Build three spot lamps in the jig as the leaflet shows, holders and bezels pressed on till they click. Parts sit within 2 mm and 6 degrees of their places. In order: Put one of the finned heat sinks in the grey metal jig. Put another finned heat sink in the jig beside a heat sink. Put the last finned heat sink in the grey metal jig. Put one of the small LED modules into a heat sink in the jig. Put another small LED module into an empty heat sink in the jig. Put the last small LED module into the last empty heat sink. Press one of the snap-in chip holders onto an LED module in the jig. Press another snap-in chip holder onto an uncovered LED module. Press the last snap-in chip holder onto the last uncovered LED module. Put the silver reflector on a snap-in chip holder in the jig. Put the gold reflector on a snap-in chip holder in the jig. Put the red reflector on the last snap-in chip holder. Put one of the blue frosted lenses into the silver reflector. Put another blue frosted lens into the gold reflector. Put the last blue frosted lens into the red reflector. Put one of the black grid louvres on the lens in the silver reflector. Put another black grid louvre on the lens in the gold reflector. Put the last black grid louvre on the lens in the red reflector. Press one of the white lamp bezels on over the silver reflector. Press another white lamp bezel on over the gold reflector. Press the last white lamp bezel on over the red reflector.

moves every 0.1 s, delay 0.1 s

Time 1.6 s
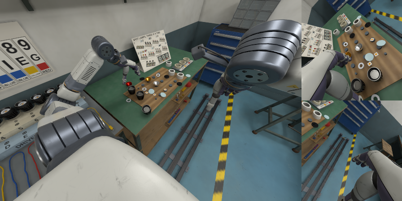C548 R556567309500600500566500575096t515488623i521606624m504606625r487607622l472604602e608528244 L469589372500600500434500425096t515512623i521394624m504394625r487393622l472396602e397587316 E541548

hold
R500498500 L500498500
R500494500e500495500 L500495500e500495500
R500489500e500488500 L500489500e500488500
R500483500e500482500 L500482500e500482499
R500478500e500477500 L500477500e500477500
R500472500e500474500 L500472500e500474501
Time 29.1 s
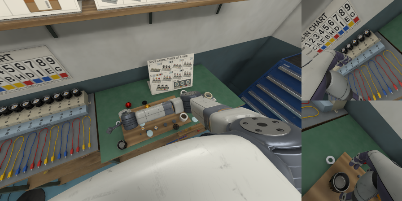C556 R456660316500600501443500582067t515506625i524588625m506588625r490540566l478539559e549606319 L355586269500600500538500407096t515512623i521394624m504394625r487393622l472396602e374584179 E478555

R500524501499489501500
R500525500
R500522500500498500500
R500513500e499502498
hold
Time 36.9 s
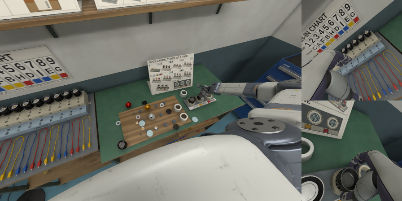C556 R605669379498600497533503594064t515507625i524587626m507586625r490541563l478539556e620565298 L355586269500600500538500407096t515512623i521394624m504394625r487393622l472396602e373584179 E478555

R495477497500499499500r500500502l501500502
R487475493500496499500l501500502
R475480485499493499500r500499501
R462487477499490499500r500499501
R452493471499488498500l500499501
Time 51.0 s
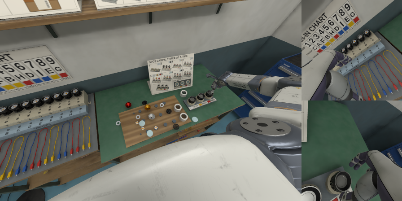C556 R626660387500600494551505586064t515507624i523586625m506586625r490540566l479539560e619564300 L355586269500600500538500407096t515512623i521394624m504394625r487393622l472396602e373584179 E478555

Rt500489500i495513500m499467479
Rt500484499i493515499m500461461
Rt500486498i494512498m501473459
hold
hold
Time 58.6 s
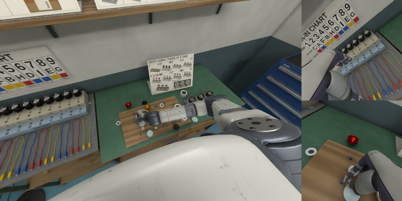C556 R478672325468594488469502595000t515539624i516555625m507544567r490541560l478540554e584602312 L355586269500600500538500407096t515512623i521394624m504394625r487393622l472396602e374584179 E478555

R554485521500520500500
R555487521500521500500
R553488520500522500500e532481489
R552489520500522500500e528479491
R549490520500521500500t500503499
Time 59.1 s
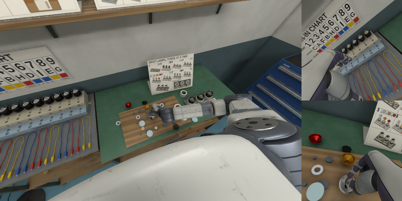C556 R501666334465594498499502600000t515538624i516555625m507544568r490541560l478540555e597595307 L355586269500600500538500407096t515512623i521394624m504394625r487393622l472396602e373584179 E478555

R549491519500521499500t500502499l501500499
R548492518500522499500
R548493518500522500500l501500500
R548494518500522500500
R547495519500521500500e514481495
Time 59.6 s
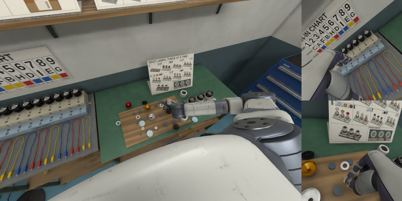C556 R524661344467594510534502594000t515538624i516555625m507544568r490541560l479540554e608586303 L355586269500600500538500407096t515512623i521394624m504394625r487393622l472396602e373584179 E478555

R548496519500522500500
R548497519500522500500
R550497519500522499500
R551498520500522499500
R551499521500521500500
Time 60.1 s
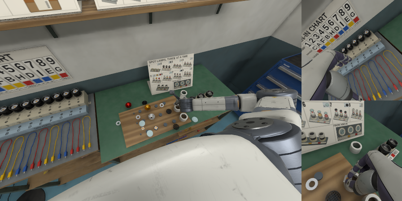C556 R548659353473594521565502576000t515538624i516555625m507544568r490541560l479540555e615578300 L355586269500600500538500407096t515512623i521394624m504394625r487393622l472396602e374584179 E478555

R554500522500522500500
R555500522500521500500
R553501521500519499500
R550500521500517499500
R540501516500513500500
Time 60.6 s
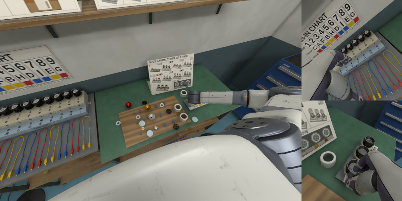C556 R575659365482594529588502547000t515538624i516555625m507544568r490541560l479540555e619571297 L355586269500600500538500407096t515512623i521394624m504394625r487393622l472396602e373584179 E478555

R528500511500509500500
R514501505
R505500502
hold
hold
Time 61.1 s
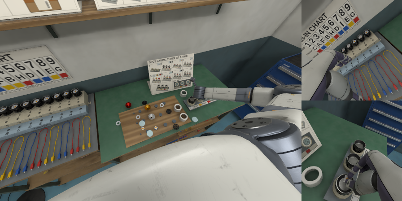C556 R585660369485594531593502537000t515538624i516555625m507544568r490541560l479540555e620570297 L355586269500600500538500407096t515512623i521394624m504394625r487393622l472396602e373584179 E478555

R500508500503502500500e497503504
R499516499504504500500
R499521499
R500520499
R500516500
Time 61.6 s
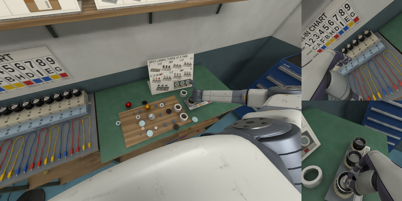C556 R585665369487593535594501534000t515538624i516555625m507544568r490541560l479540555e618572298 L355586269500600500538500407096t515512623i521394624m504394625r487393622l472396602e373584179 E478555

R500511500
hold
hold
R500503500500500500500
hold
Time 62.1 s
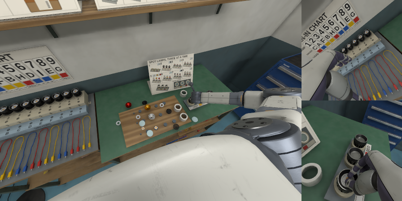C556 R585668369487593535594501534000t516539624i516555625m507544568r490541560l479540555e617575299 L355586269500600500538500407096t515512623i521394624m504394625r487393622l472396602e374584179 E478555

hold
R500502500t500501500i500499500m500500501
R500501500t500498500i500502500m500500502r500500502l500500502
R500500500t499495501i499504501r501498503l501498503
R501499500t499493501i499505501m500500502r501498504
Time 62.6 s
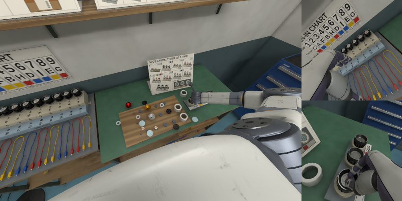C556 R585668369487593535594501534000t516538624i516557625m507544569r490540562l479540557e617575299 L355586269500600500538500407096t515512623i521394624m504394625r487393622l472396602e374584179 E478555

R500498500t499493501i499505501m500500502r500499503l500499502
R500497500t499494500i499505500m500500502
R500495500i499505500m500500502r500501501l500500501
R500493500i500502500m500500502r500501501l500500501
R500494500t500501500
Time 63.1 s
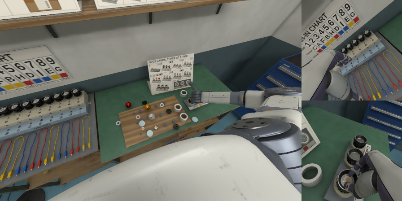C556 R585666369487593535594501534008t514530624i515563625m507544573r490540566l479539559e617574298 L355586269500600500538500407096t515512623i521394624m504394625r487393622l472396602e373584179 E478555

Ri500499500m499500502
R500499500
hold
hold
R501503501498496500500
R502505503496493500500
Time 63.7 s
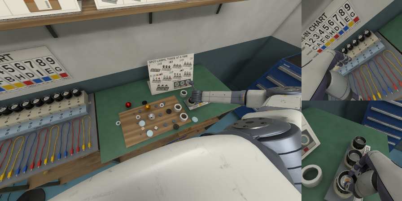C556 R585666369487593535594501534006t515532624i515562625m506544574r490540566l479539559e618573298 L355586269500600500538500407096t515512623i521394624m504394625r487393622l472396602e373584179 E478555

R503507503
R502506501
R500505499
hold
Rt500505499i500497499m500500498r500500499l500501499
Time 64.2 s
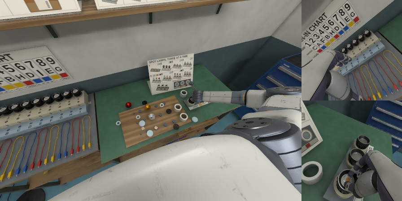C556 R586668370485594531592502540005t515532624i516560625m506544575r490540566l479539559e618574298 L355586269500600500538500407096t515512623i521394624m504394625r487393622l472396602e374584179 E478555

R501502500i500496499m500500497r500500497l501501497
Rm500500497
Rt500497501i499504501m500500501r500500501l500500501
R500500500500499500500
Rt500495501
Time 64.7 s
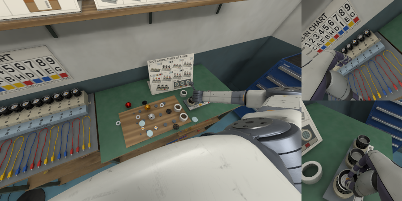C556 R586668369485594531592502540001t515535624i516558624m506544573r490540565l479539558e618574298 L355586269500600500538500407096t515512623i521394624m504394625r487393622l472396602e373584179 E478555

Ri499504501m500500501l500500501
R501502500t499497501i499505502
Rt499497501
Rt499497501i499506502
Ri499507501
Ri499508501
Rt499496500
Ri499509502
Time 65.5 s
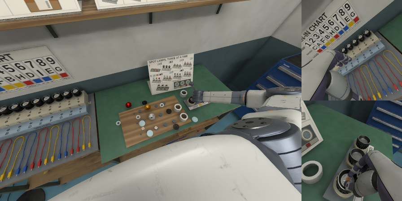C556 R586668369484594531591502541003t516533624i516558625m506544574r490540566l478539559e618574298 L355586269500600500538500407096t515512623i521394624m504394625r487393622l472396602e374584179 E478555

Rt498496501
Rt499502501i500500502
Rt499503501i500499501
Rt499505500i500496500
Rt499506500i500495500
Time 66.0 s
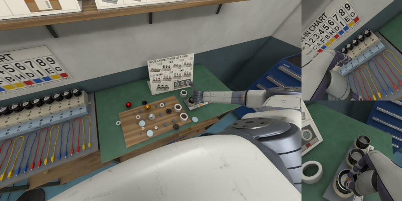C556 R586668369484594531591502541001t515535625i516557626m506544574r490540566l478539559e618574298 L355586269500600500538500407096t515512623i521394624m504394625r487393622l472396602e374584179 E478555

Rt499507499
Rt500506500i501496500
Rt500506498i501495498
Rt500508497i501492497m500500497r500500497l501500497
hold
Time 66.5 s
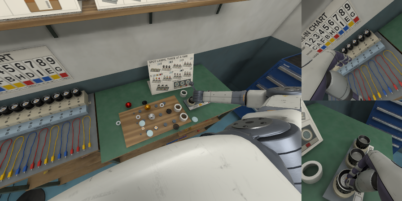C556 R586668369484594531591502541000t516539625i517553626m506544574r490540566l478539559e618573298 L355586269500600500538500407096t515512623i521394624m504394625r487393622l472396602e374584179 E478555

Rm500500497r500500497
Rm500500497r500500497l500500498
Rm500500497l500500498
hold
Rm500500497r500501498l500501498
hold
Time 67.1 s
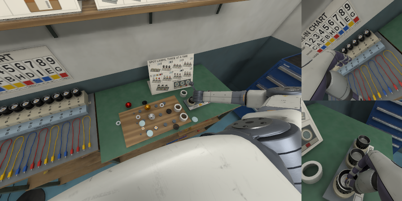C556 R586668369484594531591502541000t516538625i516553626m506544568r490540561l479539555e618573298 L355586269500600500538500407096t515512623i521394624m504394625r487393622l472396602e374584179 E478555

hold
R500499501m500500499r499501499l500501499
R500495501
R500488501
R500482500t500506498i501495498
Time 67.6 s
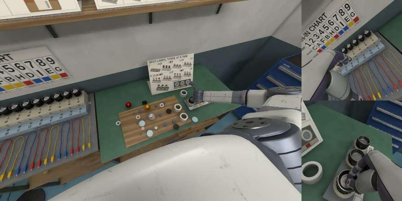C556 R586667369484594531591502541000t515539625i516553626m506544566r490542559l478541553e618573298 L355586268500600500538500407096t515512623i521394624m504394625r487393622l472396602e373584179 E478555

R499479499500502500500m500500501r500500501l501499501
R499481499500504500500
R499488499m500500502r500500501l500499501
Rl500500501
R500499500t501505499i501495499
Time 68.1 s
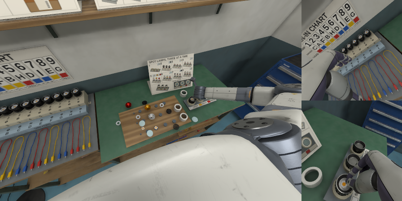C556 R586659369485594531593502537000t515541624i517552625m506544567r490541560l478540554e620569297 L355586269500600500538500407096t515512623i521394624m504394625r487393622l472396602e374584179 E478555

Rt501506498i501494498m500500499l501500500
Rt500504499i500496499r500500499
R500502500501503502500t500503499i500497499r501500500
R500506500501510505500t500499500i500502500m500499503r500500502l500500502
R500511500502514508500t500494500i499506500m500500506
R500513500502515508500t500493500i499508500m500500504r500497504l501498503
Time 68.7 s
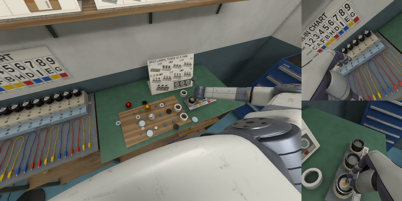C556 R586660369484593533595505530000t515540624i516553626m506543569r490541561l479540555e619569297 L355586269500600500538500407096t515512623i521394624m504394625r487393622l472396602e373584179 E478555

R500514500501512506500i499506500m500500502r500498504l501498503
R499514500m500500502
R498514500
R499512500m500500502r500501501l500501501
R499508500
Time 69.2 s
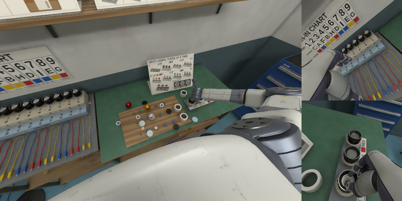C556 R585667369482591537598512518003t515534624i516560625m506544574r490539565l479538559e617574298 L355586269500600500538500407096t515512623i521394624m504394625r487393622l472396602e373584179 E478555

hold
hold
Rt500505500i500496500
hold
Rt500505500i500496500
Rt500504500i500496500
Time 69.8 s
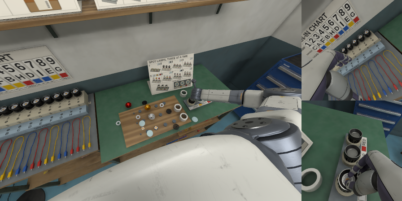C556 R585668369483591537598512518000t515538624i516556625m506544574r490540566l479539559e617576299 L355586269500600500538500407096t515512623i521394624m504394625r487393622l472396602e373584179 E478555

Rt500504500i500496500
Rt500501499i500499499
Rt501505498i501495498m500500498r500500499l500500499
Rm500500497r500500497l500500497
Rt501504499i501496499m500500497
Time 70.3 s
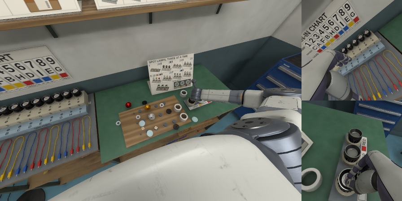C556 R585668369483591537598512518000t515538624i516555625m506544574r490540566l479539559e617576299 L355586269500600500538500407096t515512623i521394624m504394625r487393622l472396602e373584179 E478555

Rm500500497r500500497l501500498
Rm500500497r500501498l500501498
Rr500501498
hold
hold
R500499501499498497500
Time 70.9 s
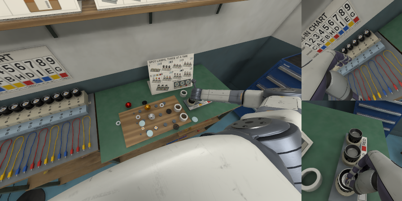C556 R585668369482591537598512518000t515538624i517554625m506544569r490541561l478540555e617576299 L355586269500600500538500407096t515512623i521394624m504394625r487393622l472396602e373584179 E478555

R500498501498496494500
R500498500498495492500
R500500500498495493500
R500502500499497495500
R500503500
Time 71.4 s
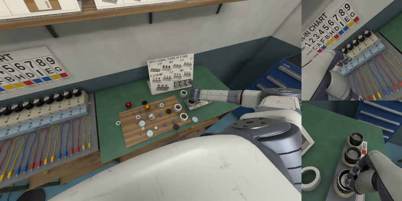C556 R585668369489594533597503524000t515538624i517554626m506544569r490541561l478540555e616577299 L355586269500600500538500407096t515512623i521394624m504394625r487393622l472396602e373584179 E478555

hold
hold
hold
R500499500t500502499i500499499m500500501r500500501l501500501
Rt500497500i499504500m500500503r500500502l501499503
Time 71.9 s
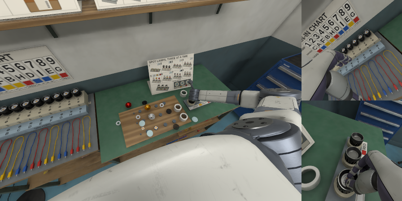C556 R585668369490594533597502524000t515538624i517554626m506544569r490541561l478540555e615577300 L355586269500600500538500407096t515512623i521394624m504394625r487393622l472396602e373584179 E478555

R500498500t500494500i499507500m500500505l500499504
R500497500i499507500m500499504r500500502l500499503
R500496500i499504500m500500502r500500502
R500494500m500500501r500500502
R500493500r500500502
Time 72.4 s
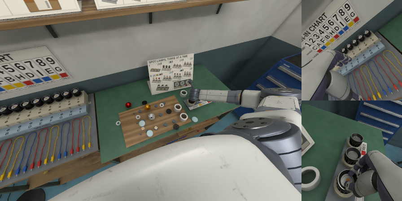C556 R585666369490594533597502524004t515533624i515561625m506544574r490541564l479539559e616576299 L355586269500600500538500407096t515512623i521394624m504394625r487393622l472396602e373584179 E478555

R500494501
Rr500499501
hold
R500500500
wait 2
Re500506496
Re501511491
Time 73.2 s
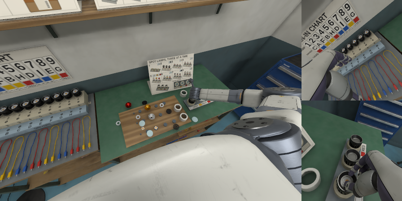C556 R585665369490594533597502524004t515533624i515561625m506544574r490540566l479539559e616576299 L355586269500600500538500407096t515512623i521394624m504394625r487393622l472396602e373584179 E478555

Re501515488
Re501516487
Re500518486
Re499519486
Re498521484
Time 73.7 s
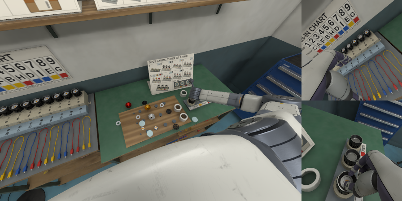C556 R585665369490594533597502524004t515533624i515561625m506544574r490540566l479539559e616582294 L355586269500600500538500407096t515512623i521394624m504394625r487393622l472396602e374584179 E478555

Re497523483
Re495526481
Re492528480
R500500500500500500500e489530479
Re487531479
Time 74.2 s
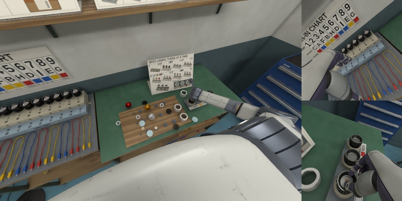C556 R585665369490594533597502524004t515533624i515561625m506544574r490540566l479539559e614596284 L355586269500600500538500407096t515512623i521394624m504394625r487393622l472396602e373584179 E478555

Re484532478
Re480533479
Re477533479
Re473533480
Re470532481
